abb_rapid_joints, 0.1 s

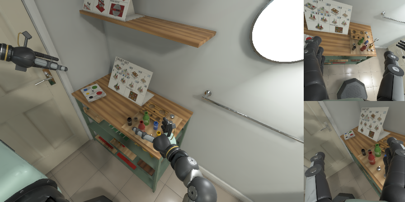R joints -3 38 30 128 -73 13 163, 479 -221 344, 54 82 -21, 78 -57 -25, 126, tips 0 -75 145, 23 74 147, 0 74 147, -23 74 147. L joints 90 76 -31 144 -84 10 -116, 453 234 525, 73 -37 -57, -29 -93 24, 126, tips 0 76 145, 23 -74 147, 0 -74 147, -23 -74 147. Torso joints 788. Base. Camera 137 -379 851, 66 31 -68, 45 -89 4
T_ROB_R: MoveAbsJ [-3.0,37.5,30.4,128.4,-72.5,13.1,162.8], vmax, fine, tool0;
T_ROB_R: g_MoveTo 126.1;
T_ROB_R: Set_thumb [0.0,-75.3,145.1];
T_ROB_R: Set_index [23.0,73.6,146.7];
T_ROB_R: Set_middle [0.0,73.6,146.7];
T_ROB_R: Set_ring [-23.0,73.6,146.7];
T_ROB_L: MoveAbsJ [89.9,76.3,-30.7,143.9,-83.8,9.9,-115.7], vmax, fine, tool0;
T_ROB_L: g_MoveTo 126.1;
T_ROB_L: Set_thumb [0.0,75.8,144.9];
T_ROB_L: Set_index [23.0,-74.1,146.5];
T_ROB_L: Set_middle [0.0,-74.1,146.5];
T_ROB_L: Set_ring [-23.0,-74.1,146.5];
Set_torso [787.9];
Set_base [0.0,0.0,0.0];

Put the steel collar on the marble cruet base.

T_ROB_R: MoveAbsJ [-2.8,37.6,30.1,128.1,-72.5,13.0,162.8], vmax, fine, tool0;
T_ROB_L: MoveAbsJ [89.8,76.1,-30.9,143.6,-83.8,9.6,-116.0], vmax, fine, tool0;
Set_base [3.5,0.5,-0.2];
